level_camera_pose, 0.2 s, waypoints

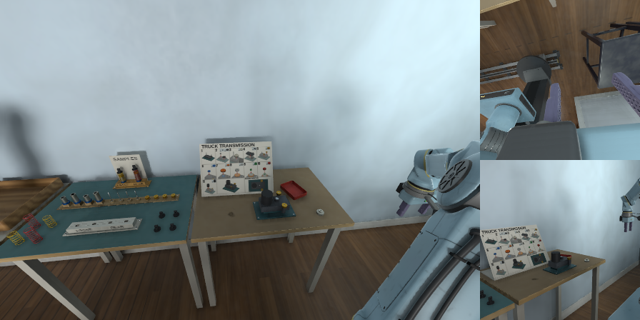R 551 450 417, 0 100 0, 99 0 11, 72. Camera 1488, 0 51 86, 100 0 0
R638613354500600500599500511072

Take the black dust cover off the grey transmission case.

R635613355500600500599500513072
